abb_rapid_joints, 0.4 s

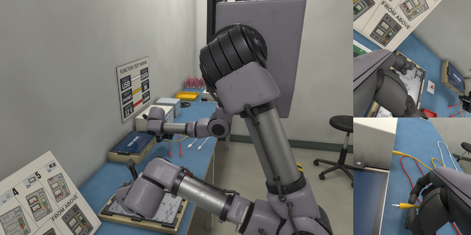R joints 8 9 79 -28 -88 118, 448 -450 836, 26 -5 -96, -39 -92 -6, 0, tips 15 36 108, 22 54 110, 5 45 64, -12 42 57, -28 40 52. L joints -32 11 138 52 -63 63, 311 121 985, 4 -97 -23, -81 -17 57, 96, tips 15 12 123, 26 -105 124, 5 -106 125, -16 -106 122, -40 -102 103. Torso joints 546. Base. Camera 2 715 1440, 27 -89 -35, -96 -28 -3
T_ROB_R: MoveAbsJ [8.0,8.6,78.8,-27.8,-87.8,118.3], vmax, fine, tool0;
T_ROB_R: g_MoveTo 0.0;
T_ROB_R: Set_thumb [15.5,35.9,108.2];
T_ROB_R: Set_index [21.5,54.2,109.7];
T_ROB_R: Set_middle [5.0,45.0,64.4];
T_ROB_R: Set_ring [-11.7,42.0,57.1];
T_ROB_R: Set_little [-27.7,39.9,52.1];
T_ROB_L: MoveAbsJ [-31.6,11.5,137.5,51.5,-62.9,63.1], vmax, fine, tool0;
T_ROB_L: g_MoveTo 96.0;
T_ROB_L: Set_thumb [15.1,12.0,123.1];
T_ROB_L: Set_index [25.9,-105.4,124.4];
T_ROB_L: Set_middle [5.0,-106.2,125.3];
T_ROB_L: Set_ring [-16.1,-106.3,121.7];
T_ROB_L: Set_little [-39.7,-102.0,103.2];
Set_torso [546.2];
Set_base [0.0,0.0,0.0];

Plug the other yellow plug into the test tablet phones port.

T_ROB_R: MoveAbsJ [9.7,8.3,76.6,-28.1,-87.3,118.4], vmax, fine, tool0;
T_ROB_R: Set_thumb [17.3,40.1,106.2];
T_ROB_R: Set_index [21.5,51.1,108.2];
T_ROB_R: Set_middle [5.0,45.0,63.7];
T_ROB_R: Set_ring [-11.8,42.4,57.1];
T_ROB_R: Set_little [-27.7,39.9,51.7];
T_ROB_L: Set_thumb [15.0,12.0,123.1];
Set_base [-0.1,-0.2,0.0];
